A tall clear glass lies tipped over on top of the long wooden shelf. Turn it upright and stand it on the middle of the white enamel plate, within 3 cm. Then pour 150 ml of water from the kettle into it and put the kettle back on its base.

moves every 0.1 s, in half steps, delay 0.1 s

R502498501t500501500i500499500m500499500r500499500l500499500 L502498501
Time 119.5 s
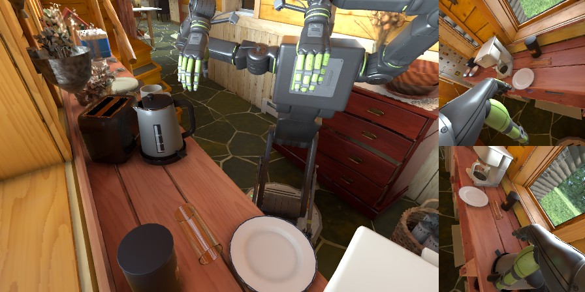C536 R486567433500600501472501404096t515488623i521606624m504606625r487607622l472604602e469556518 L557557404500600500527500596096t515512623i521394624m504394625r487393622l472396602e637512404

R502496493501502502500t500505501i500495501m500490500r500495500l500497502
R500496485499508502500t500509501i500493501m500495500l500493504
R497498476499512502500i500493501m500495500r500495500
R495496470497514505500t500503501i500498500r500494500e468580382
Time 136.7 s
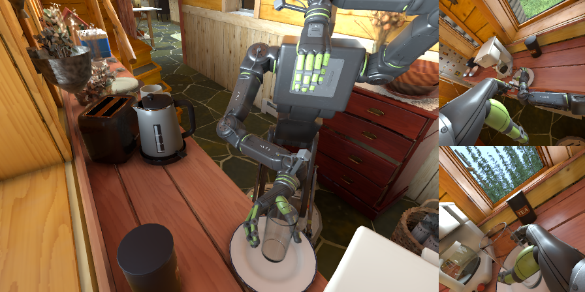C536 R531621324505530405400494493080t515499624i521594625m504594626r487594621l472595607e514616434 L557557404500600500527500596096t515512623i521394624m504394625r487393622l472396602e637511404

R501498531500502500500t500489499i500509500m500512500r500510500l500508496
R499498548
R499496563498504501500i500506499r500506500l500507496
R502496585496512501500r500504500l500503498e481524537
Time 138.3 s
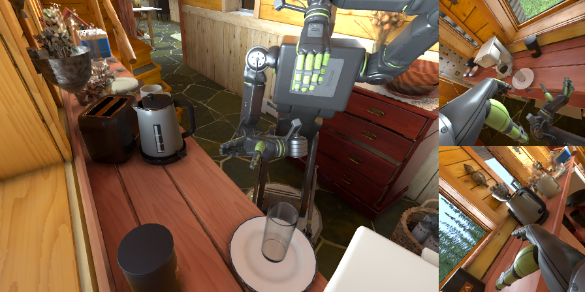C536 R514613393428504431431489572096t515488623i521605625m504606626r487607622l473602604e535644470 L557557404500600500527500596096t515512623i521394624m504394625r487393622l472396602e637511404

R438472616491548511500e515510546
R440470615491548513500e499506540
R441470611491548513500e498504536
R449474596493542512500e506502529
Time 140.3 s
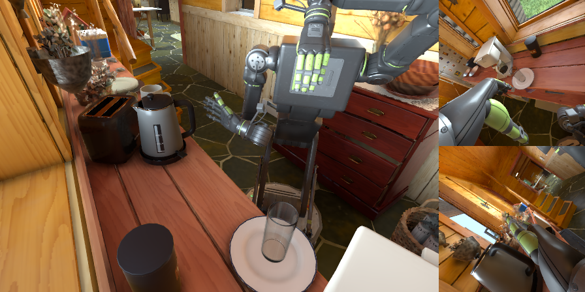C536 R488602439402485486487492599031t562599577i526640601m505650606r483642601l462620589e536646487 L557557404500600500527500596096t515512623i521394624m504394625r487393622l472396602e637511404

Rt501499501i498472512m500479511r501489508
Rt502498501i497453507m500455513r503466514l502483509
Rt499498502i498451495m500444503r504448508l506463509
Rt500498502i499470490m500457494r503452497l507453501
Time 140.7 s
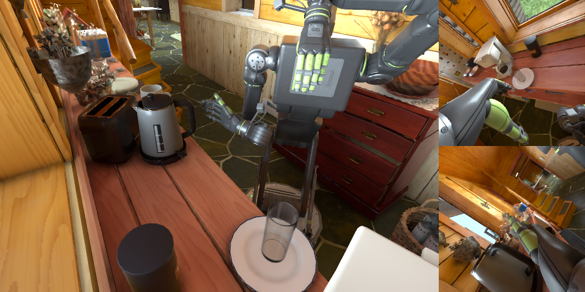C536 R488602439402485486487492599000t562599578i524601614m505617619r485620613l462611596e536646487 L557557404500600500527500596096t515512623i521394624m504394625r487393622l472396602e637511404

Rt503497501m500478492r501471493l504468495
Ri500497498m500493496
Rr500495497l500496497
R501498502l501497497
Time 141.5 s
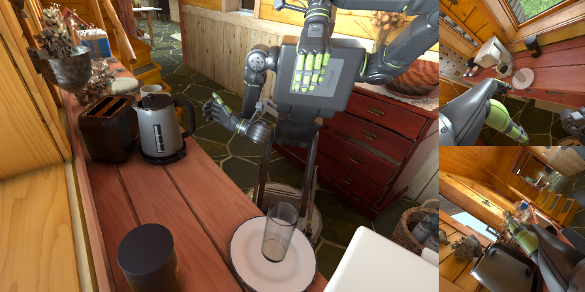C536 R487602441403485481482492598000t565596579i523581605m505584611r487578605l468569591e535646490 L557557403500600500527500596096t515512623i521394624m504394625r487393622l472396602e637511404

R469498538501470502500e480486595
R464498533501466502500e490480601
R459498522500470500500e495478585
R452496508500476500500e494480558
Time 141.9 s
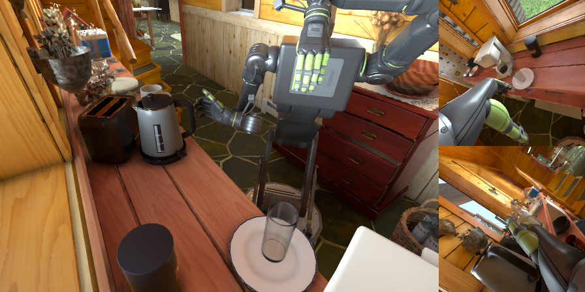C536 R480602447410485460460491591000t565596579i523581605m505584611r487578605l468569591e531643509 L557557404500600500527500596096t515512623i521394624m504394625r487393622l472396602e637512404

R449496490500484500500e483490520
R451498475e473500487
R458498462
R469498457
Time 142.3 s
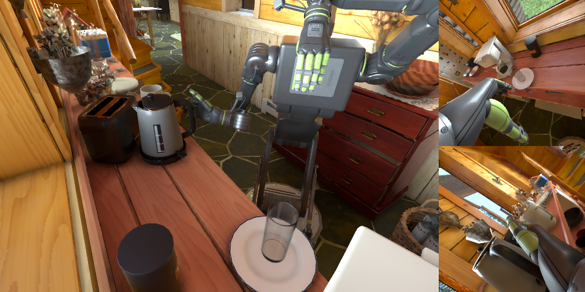C536 R469602444414485451452492587000t565596579i523581605m505584611r487578605l468569591e527641515 L557557404500600500527500596096t515512623i521394624m504394625r487393622l472396602e637512404

R493498460
R511498468
R520498475
R518498482
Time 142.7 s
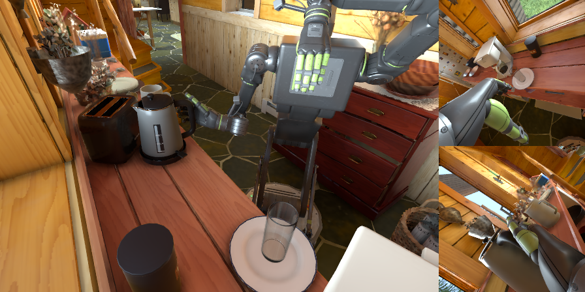C536 R467602436414485452452492587000t565596579i523581605m505584611r487578605l468569591e525643505 L557557404500600500527500596096t515512623i521394624m504394625r487393622l472396602e637511404

R515498487
R513498488
R510498493
hold
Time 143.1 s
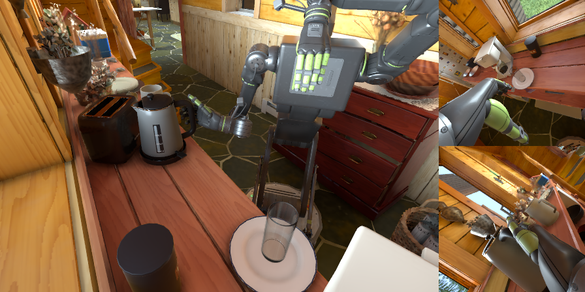C536 R470602433414485451452492587000t565596579i523581605m505584611r487578605l468569591e527644502 L557557404500600500527500596096t515512623i521394624m504394625r487393622l472396602e637511404

hold
hold
Ri499487493m500486492r501486492l502489494
R502496499
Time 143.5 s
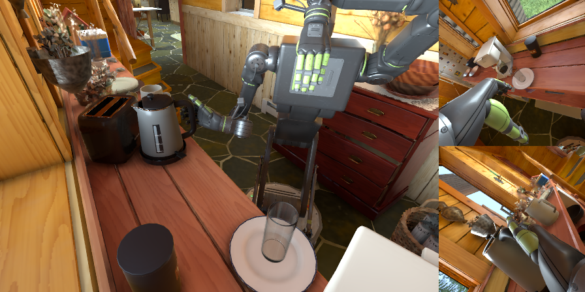C536 R470602433414485451452492587000t565596579i523581605m505584611r487578605l468568591e527644501 L557557404500600500527500596096t515512623i521394624m504394625r487393622l472396602e637511404

Ri499487493m500486492r501487492l501496498
Ri500499500m500488490r500489490l499505503
R504498501i500502502m500490490r500491490
Rm500491489r500492489l499504502
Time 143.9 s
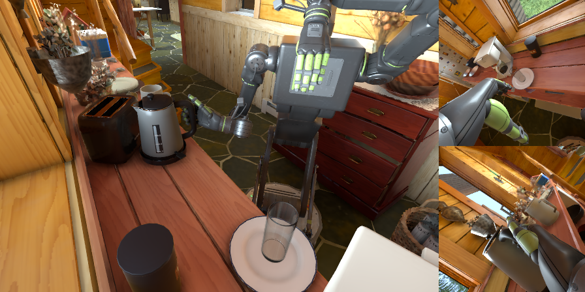C536 R470602433414485451452492587000t565596579i522568599m505565598r487559593l469563589e527644501 L557557404500600500527500596096t515512623i521394624m504394625r487393622l472396602e637511404

Rm500493489r500494489
Ri500498498m500499499r500499498l500497497
Rt499500500i500497498m500499499r500499499
Rt497501500i500496497m500499498r500499499l501496498
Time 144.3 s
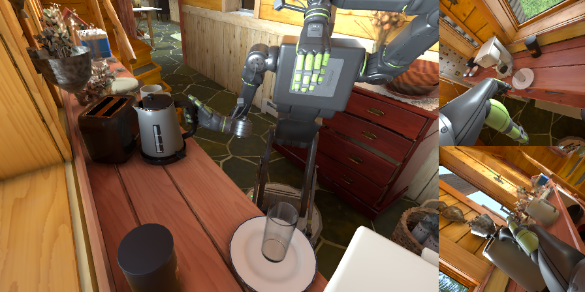C536 R470602433414485451452492587000t565596579i522569599m505558590r488553584l469564588e527644501 L557557404500600500527500596096t515512623i521394624m504394625r487393622l472396602e637511404

Rt495502500i500496497m500498497r500499498l501497498
Rt494503499i500496497m500498497r500499498l501497498
Rt494503499i499496496m500498497r500499497l500497498
Ri500496496m500498497l500497498
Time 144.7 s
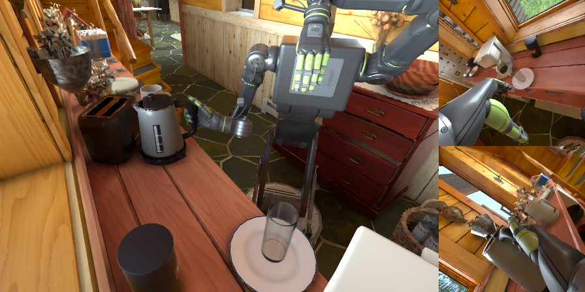C536 R470602433414485451452492587000t559598579i523565596m505556588r488552582l470560585e527644501 L557557404500600500527500596096t515512623i521394624m504394625r487393622l472396602e637511404

Rt497501499i500496497m500498497r500499498l500497498
Rt498501499m500498497r500499498
Rt498501500i500497498r500499498
R504494501m500499497l500499499
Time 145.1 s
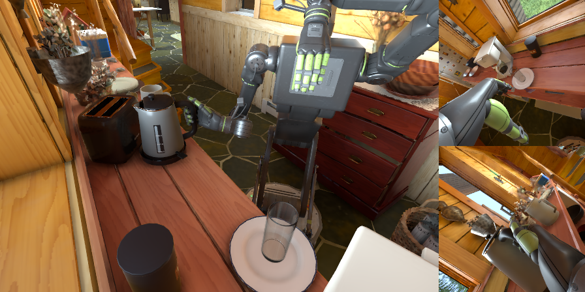C536 R470602433414486451452491587000t555600578i522562594m505553586r488551580l470558583e527644501 L557557404500600500527500596096t515512623i521394624m504394625r487393622l472396602e637511404

R505482503t499500500i500497498m500499497r500499498
R505466503i500497498m500499497r500499498e488500489
R505448503i500498498m500499497r500499498
R505438503i500498497m500499497r500499498l501499499
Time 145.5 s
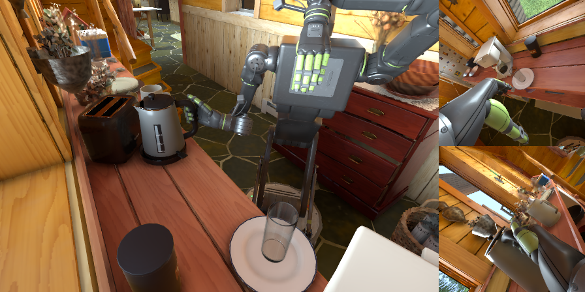C536 R470599433414486451452492587000t554600578i522559593m505551583r488549578l469557583e526644500 L557557403500600500527500596096t515512623i521394624m504394625r487393622l472396602e637512404

R506434505i500498497m500499497r500499498
R503432503m500499497r500499498
R503438503m500499497r500499498l500499499
R502450501500500506500i500498497m500499497r500499498e479496477
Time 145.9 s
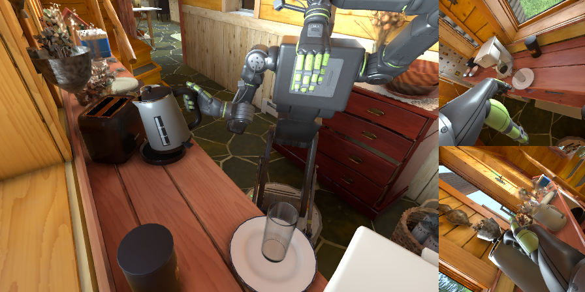C536 R470587433414487451452493587000t554600578i522558592m505549580r488548576l470556582e524644492 L557557403500600500527500596096t515512623i521394624m504394625r487393622l472396602e637511404

R502470501i500498497m500499497r500499498e481496493
Rm500499497r500499498l500499499e488498503
R503492503i500498497m500499497r500499498
Rm500499497r500499498
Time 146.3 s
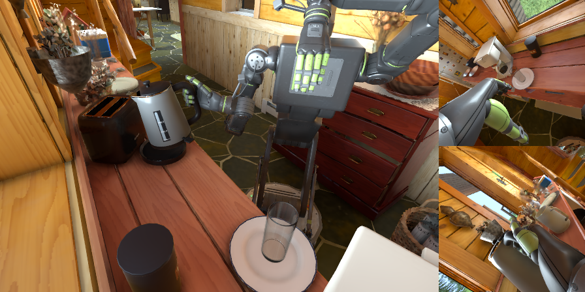C536 R470583433414487451452493587000t554600578i522557592m505547578r488546575l470555580e522644488 L557557404500600500527500596096t515512623i521394624m504394625r487393622l472396602e637511404

R504492501i500498497m500499497r500499498l500499499
R505490490501498504500r500499498
R508488479501494504500m500499497r500500498
R512484463503488503500r500500498l500499499
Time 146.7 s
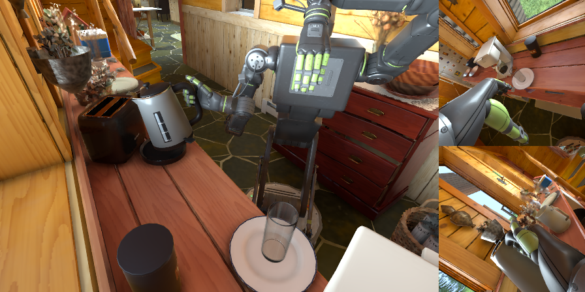C536 R470582431414487450451492587000t554600578i521557592m505546576r488545574l470554579e522644487 L557557404500600500527500596096t515512623i521394624m504394625r487393622l472396602e637511404

R516482447504482501500
R517476430506476500500m500499497r500500498e486494460
R519474415506470500500l500499499e482490453
R521472408508466500500r500500497e483488449
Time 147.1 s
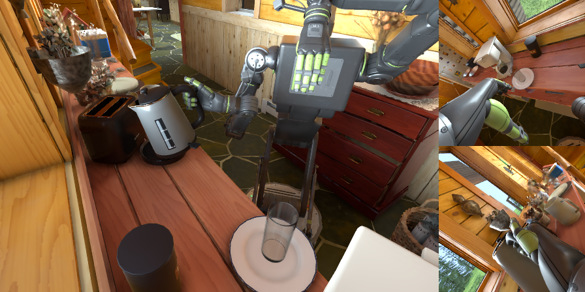C536 R473580418422491438439491578000t554600578i521557592m505545575r488544573l470553579e522643480 L557557403500600500527500596096t515512623i521394624m504394625r487393622l472396602e637511404

R523472406510464499500m500500497e485486448
R524472410513464501500i501498497r500500497l500499499e484482453
R524472416513464501500m500500497r500500498e482480459
R524474424513464501500i501498497r500500498e477480465
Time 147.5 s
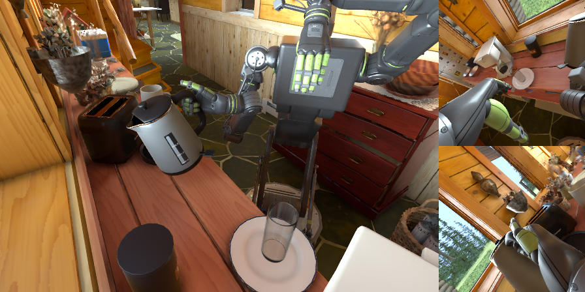C536 R478576397440500420420488559000t554600578i521556591m506544574r488543572l470552577e520640468 L557557403500600500527500596096t515512623i521394624m504394625r487393622l472396602e637511404

R524476433513464501500i501498497m500500497r500500498l500499499e475482470
R525478443513464501500r500500497e472484477
R528478452513464502500i500498497m500500497e470482484
R530480466516464504500i500498497m499500497r500500497l501499499e469484492
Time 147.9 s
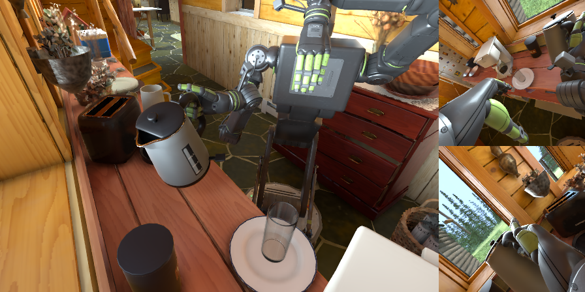C536 R483573381463509407408486535000t554600578i522553588m506542571r488542571l470551576e516636461 L557557403500600500527500596096t515512623i521394624m504394625r487393622l472396602e637511404

R531484478516464504500m499500497e469486501
R532486487514464504500i500498497m499500497r500500497e464486506
R532484487514464504500m500500497l500499499e462484505
R529484483514464504500r500500497e461482501
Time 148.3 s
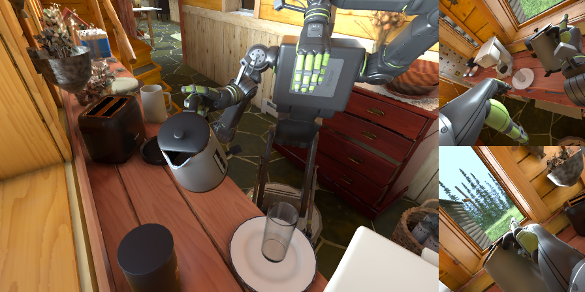C536 R490572376489520403402482508000t554600578i522551587m505541569r489540569l471550576e509632460 L557557404500600500527500596096t515512623i521394624m504394625r487393622l472396602e637511404

R526486482514464506500i500498497m500500497e459478502
R525488478512464507500l500499499e459476503
R522486477512466507500m500500497r500500497e459474502
R522488475510466507500i500498497m500500497e463472500
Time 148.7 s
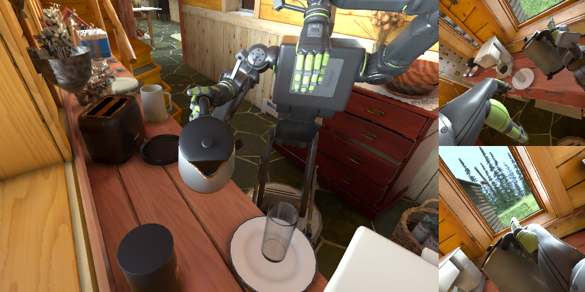C536 R496571371514530406404480480000t554600578i522550586m505540568r489539568l471549574e501628460 L557557403500600500527500596096t515512623i521394624m504394625r487393622l472396602e637511404

R519488478510468507500m500500497l500499499e466474497
R515488481509474508500i500498497m500500497r500501497e472476496
R512488484506480507500e476480497
R511488488504486505500i500498497m500500497r500501497l500499499e482484497
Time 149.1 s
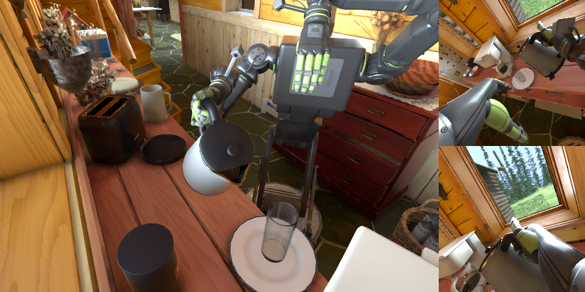C536 R500571365532537413412478458000t554600578i522548585m505539566r489538567l471548573e495622459 L557557403500600500527500596096t515512623i521394624m504394625r487393622l472396602e637511404

R509490495503490503500
R506490500i500498497m500500497r500501497
Rl500499499
Ri500499497m500500497
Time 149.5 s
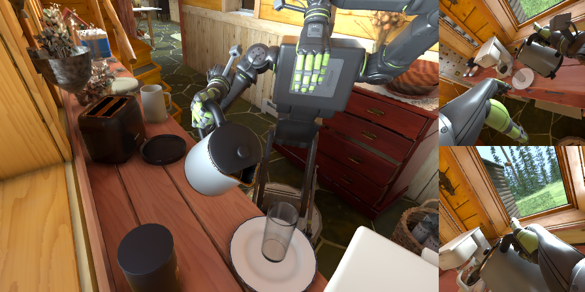C536 R501570364537539416415478453000t554600578i522547584m506538565r489537566l471547573e492620459 L557557403500600500527500596096t515512623i521394624m504394625r487393622l472396602e637511404

Ri500499497r499501497
Rm500501497l500499499
Ri500499497
Ri500499497m500501497r500501497
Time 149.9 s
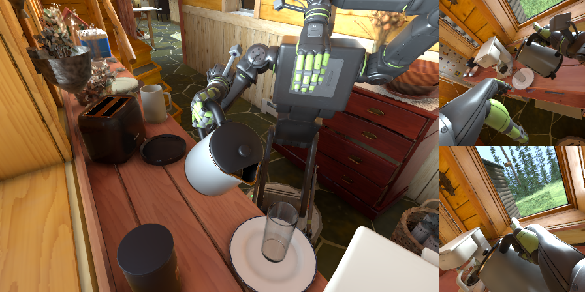C536 R501570364537539416415478453000t554600578i522546583m506537564r488537565l471546572e493620459 L557557403500600500527500596096t515512623i521394624m504394625r487393622l472396602e637511404

Rl500500499
Ri500499497r500501497
Ri500499497m500501497r500501497
Rl500500499
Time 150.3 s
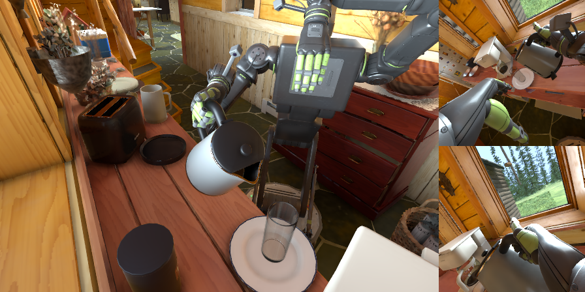C536 R501570364537539416415478453000t554600578i522545582m506537564r488536564l471546571e493620459 L557557403500600500527500596096t515512623i521394624m504394625r487393622l472396602e637511404

Ri500499497r500501497
R507490502502500501500i500499497m500501497
R510490497504500505500r500501497l500500499
R514488492507498508500i500499497
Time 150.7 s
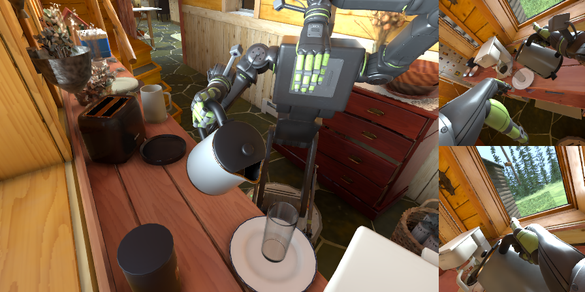C536 R501570364536540416415478453000t554600578i522544582m506537563r488536564l471546570e493620458 L557557403500600500527500596096t515512623i521394624m504394625r487393622l472396602e637511404

R519486486510498512500m500501497r500501497
R522482481513500515500i500499497r500501497l500500499
R526482476516500520500
R530482473519498522500i500499497m500501497r500501497
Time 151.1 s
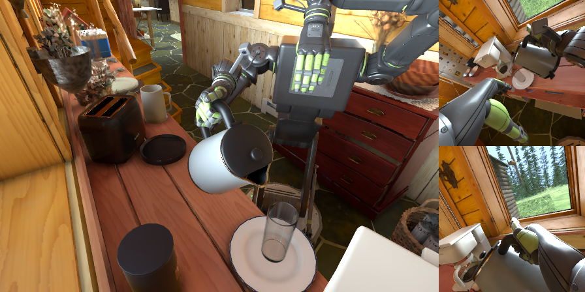C536 R505569359533549419417474450000t554600578i522543581m506536562r488535563l471546569e492616453 L557557403500600500527500596096t515512623i521394624m504394625r487393622l472396602e637511404

R531482472519498522500i500499497r500501497l500500499
R531482472518500520500
R531482470520500519500i500499497m500501497r500501497
R528484473520498519500i500499497r500501497
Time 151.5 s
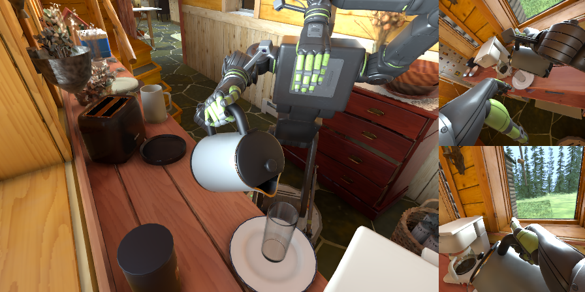C536 R510568353526564427422469445000t554600578i522542579m506536561r488534562l471546568e493607443 L557557403500600500527500596096t515512623i521394624m504394625r487393622l472396602e637511404

R525484478517498516500i500499497
R520488484514500513500i500499497m500501497r500501497
R516488489509500510500i500499497r500501497
R510490497509500508500i500499497
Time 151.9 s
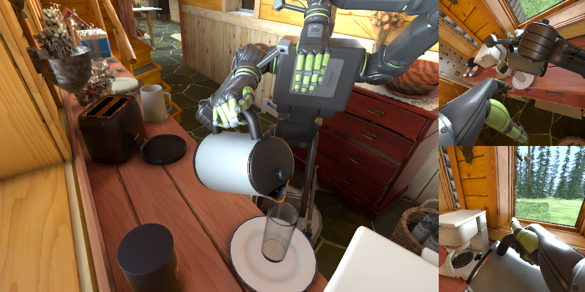C536 R515567348520573434426468441000t554600578i522541577m505536560r488534561l471546568e495600435 L557557403500600500527500596096t515512623i521394624m504394625r487393622l472396602e637511404

Ri500499497m500501497r500501497
R504490505i500499497r500501497
Rm500501497r500501497
Ri500499497r500501497
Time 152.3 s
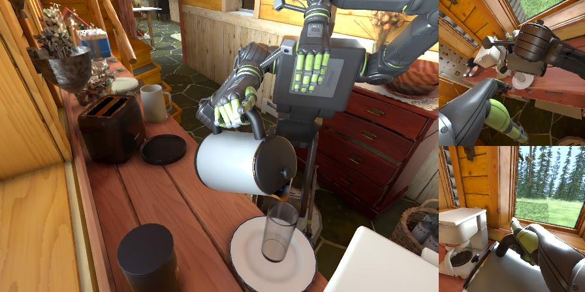C536 R515567347519574436426467441000t554600578i522540574m505535558r488533559l471546569e496598434 L557557403500600500527500596096t515512623i521394624m504394625r487393622l472396602e637511404

hold
R503490503505500503500i500500497r500501497
Ri500500497
R504490505r500501497
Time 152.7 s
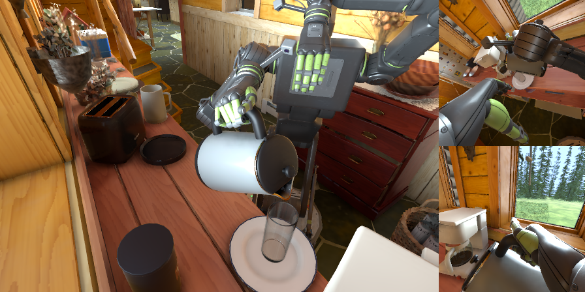C536 R515567347518575436426467441000t554600578i522539572m505535557r488533557l471546569e496598433 L557557403500600500527500596096t515512623i521394624m504394625r487393622l472396602e637511404

Ri500500497
hold
Ri500500497r500501497
hold
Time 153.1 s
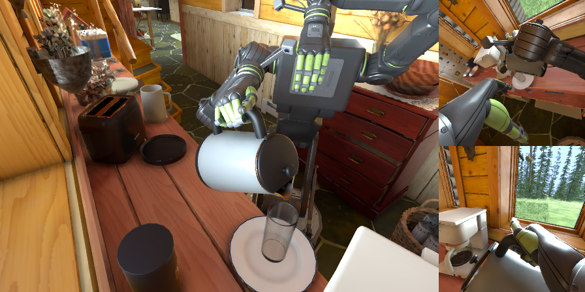C536 R515567347518575436426467441000t554600578i522538571m505535557r488533556l471546569e496598433 L557557403500600500527500596096t515512623i521394624m504394625r487393622l472396602e637511404

R503492503503500503500i500500497
R504492501507500508500
R508490500510502512500i500500497r500501498
R508488500510504514500t502500500
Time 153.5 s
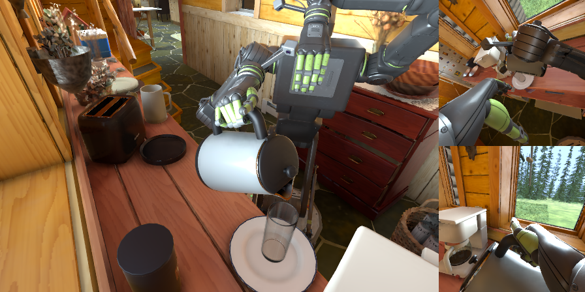C536 R515567347516576437427466440000t554600578i522538570m505535557r488533555l471546569e496598433 L557557403500600500527500596096t515512623i521394624m504394625r487393622l472396602e637511404

R508488500513504515500t505498501i500500497
R508488498513502515500t507497501r500501498
R509484495512502513500t508496502i500500497
R511486495514502513500
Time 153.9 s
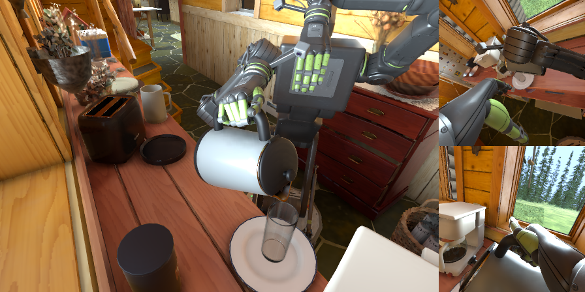C536 R516567346508581442429463440000t560598579i522537569m505535557r488533555l471546569e497594430 L557557403500600500527500596096t515512623i521394624m504394625r487393622l472396602e637511404

R515484494514500513500i500500497r500501498
R516484491514500511500
R516482489514500511500
R514480490516500512500i500500497
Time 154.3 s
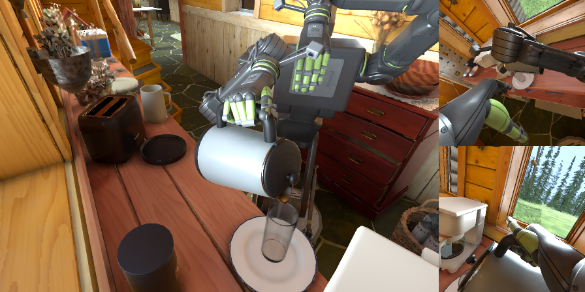C536 R518566343502585448431463437000t565595580i522537568m505535556r488533554l471546569e500589427 L557557403500600500527500596096t515512623i521394624m504394625r487393622l472396602e637511404

R514480492514500513500
Rl500500498
hold
R502490506505500503500i500500497
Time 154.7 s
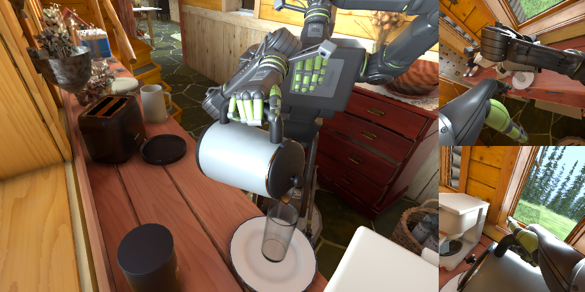C536 R520564341498588452433463435000t565595580i522537568m505535556r488533554l471546569e502584423 L557557403500600500527500596096t515512623i521394624m504394625r487393622l472396602e637511404

R504490505
Rr500501498
hold
hold
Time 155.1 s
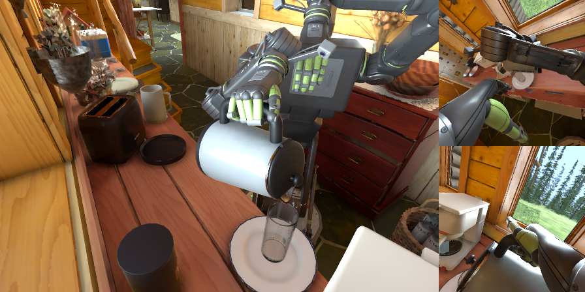C536 R520564341498588452433463435000t565595580i522537567m505535556r489533554l471546569e502584423 L557557403500600500527500596096t515512623i521394624m504394625r487393622l472396602e637511404

hold
R502488501508500506500
R502486499512502511500
R505484496512502513500
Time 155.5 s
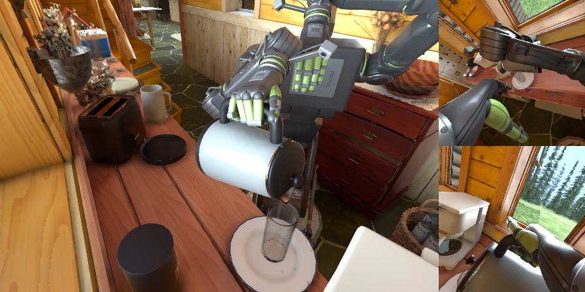C536 R520564341497588453434463435000t565595580i522537567m505535556r489533554l471546569e503584423 L557557403500600500527500596096t515512623i521394624m504394625r487393622l472396602e637511404

R507484496510500512500
R506486500509500508500
hold
hold
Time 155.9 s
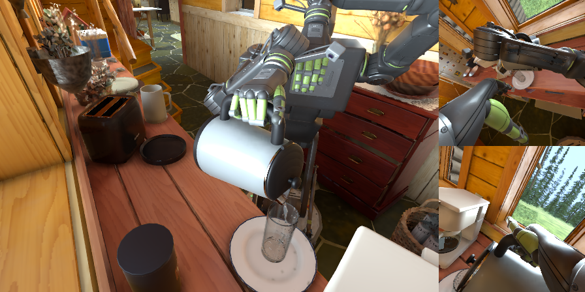C536 R520563340492590457435462434000t565595580i522537567m505535556r489533554l471546569e504581422 L557557403500600500527500596096t515512623i521394624m504394625r487393622l472396602e637511404

hold
Ri500500497r500501498
hold
hold
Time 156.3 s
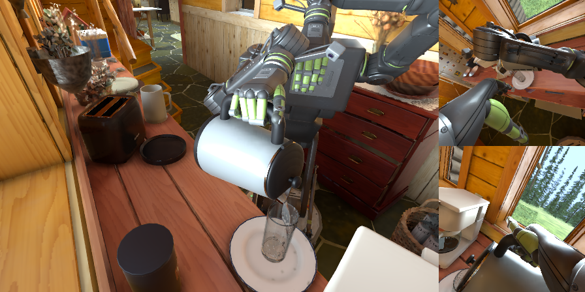C536 R520563340492590457435462434000t565595580i522537567m505535556r489533554l471546569e504580422 L557557403500600500527500596096t515512623i521394624m504394625r487393622l472396602e637511404

R506490500506500505500
R508488500508500506500
R510486499510500507500
R508486500510500507500
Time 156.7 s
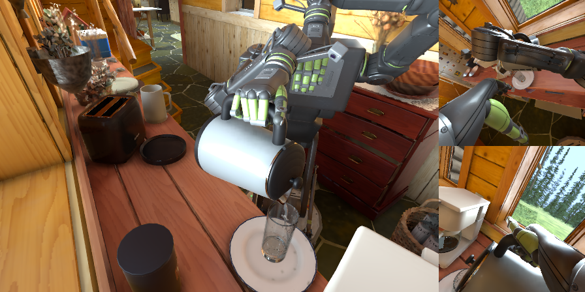C536 R520563339491590458436463433000t565595580i522537567m505535556r489533554l471546569e505580421 L557557403500600500527500596096t515512623i521394624m504394625r487393622l472396602e637511404

R506488500
hold
hold
hold
